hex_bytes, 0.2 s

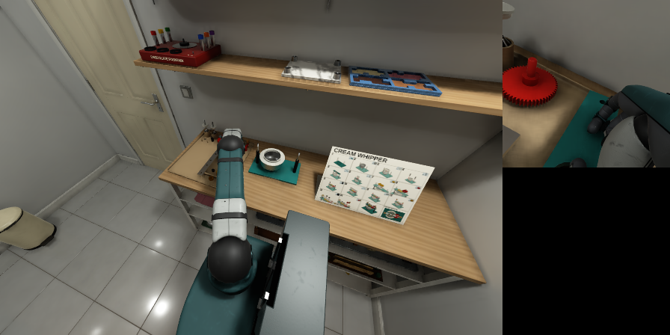R -126 769 896, -33 94 11, 38 2 92, 22, tips 16 21 108, 17 71 107, 7 45 62. Base. Head -70 47. Camera 796, 0 73 68, 100 0 0

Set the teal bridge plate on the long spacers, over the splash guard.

8117A378C800800800ECE8088207E980B7E57EC800800800800800800800800
